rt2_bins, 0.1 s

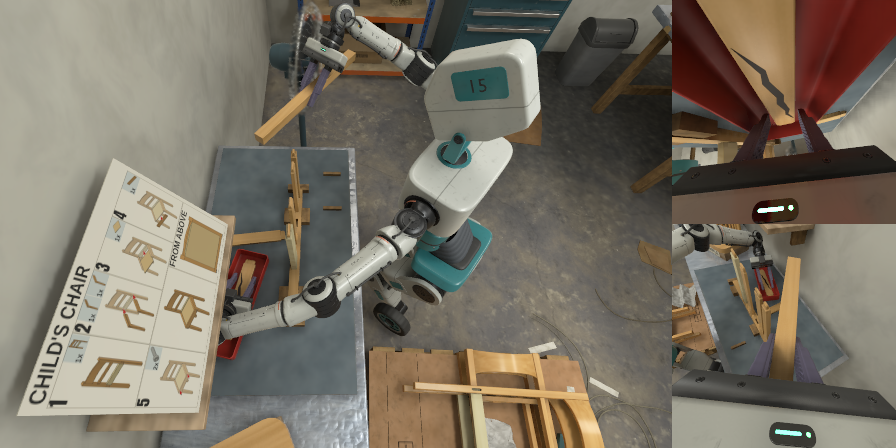R 544 114 1121, -4 72 -69, 100 7 1, 32. L 388 614 798, 42 -65 -63, 87 49 7, 52. Base. Camera -53 739 1897, 27 -39 -88, -77 -63 4

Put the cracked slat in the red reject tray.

0 128 128 128 128 128 128 254 128 128 139 128 128 128 151 128 128 128
